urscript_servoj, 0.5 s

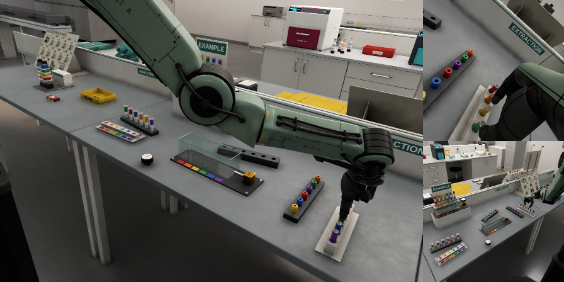R joints 45 36 46 34 -64 -69, 616 -381 93, 0 -1 -100, 98 22 0, 29, tips 19 23 149, 20 89 150, 8 53 90, -13 48 80. Torso joints 825. Base. Camera -93 -591 587, 61 65 -45, 74 -66 5
servoj([0.7911, 0.6217, 0.7980, 0.5984, -1.1184, -1.2004])
rq_move(191)
set_thumb([0.019, 0.023, 0.149])
set_index([0.020, 0.089, 0.150])
set_middle([0.008, 0.053, 0.090])
set_ring([-0.013, 0.048, 0.080])
set_torso([0.825])
set_base([0.000, 0.000, 0.0000])

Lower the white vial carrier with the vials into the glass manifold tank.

servoj([0.7907, 0.6634, 0.6406, 0.6348, -1.0238, -1.2762])
rq_move(237)
set_thumb([0.019, 0.030, 0.149])
set_index([0.020, 0.080, 0.150])
set_middle([0.007, 0.053, 0.089])
set_ring([-0.013, 0.048, 0.079])
